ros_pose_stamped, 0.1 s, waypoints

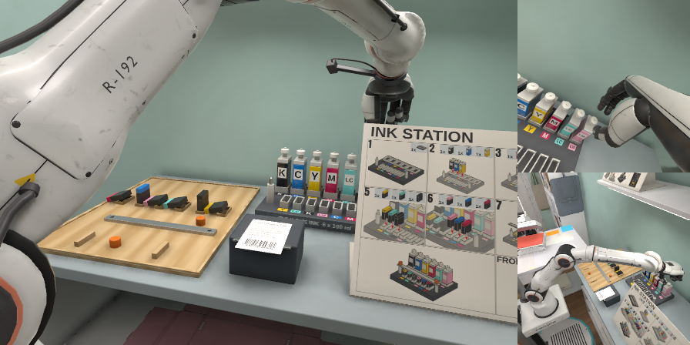R 812 -330 189, 19 -3 -98, 98 -10 19, 38, tips 21 37 176, 34 96 178, 9 96 178, -14 56 91, -30 56 82. Base. Camera -72 -251 347, 93 23 -28, 24 -97 2
pose: {position: {x: 0.8116, y: -0.3298, z: 0.1894}, orientation: {x: 0.740, y: 0.666, z: 0.058, w: 0.075}}
gripper: {position: 0.0376}
thumb: {thumb_x: 0.0212, thumb_y: 0.0369, thumb_z: 0.1760}
index: {index_x: 0.0342, index_y: 0.0959, index_z: 0.1776}
middle: {middle_x: 0.0092, middle_y: 0.0957, middle_z: 0.1778}
ring: {ring_x: -0.0141, ring_y: 0.0559, ring_z: 0.0907}
little: {little_x: -0.0305, little_y: 0.0559, little_z: 0.0820}
base: {forward: 0.0000, left: 0.0000, turn_left: 0.000}

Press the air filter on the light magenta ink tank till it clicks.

pose: {position: {x: 0.8092, y: -0.3311, z: 0.1919}, orientation: {x: 0.719, y: 0.687, z: 0.068, w: 0.083}}
gripper: {position: 0.0385}
thumb: {thumb_x: 0.0212, thumb_y: 0.0367, thumb_z: 0.1761}
index: {index_x: 0.0341, index_y: 0.0957, index_z: 0.1784}
middle: {middle_x: 0.0091, middle_y: 0.0957, middle_z: 0.1778}
ring: {ring_x: -0.0141, ring_y: 0.0569, ring_z: 0.0927}
little: {little_x: -0.0298, little_y: 0.0559, little_z: 0.0841}
base: {forward: -0.0002, left: 0.0000, turn_left: -0.001}
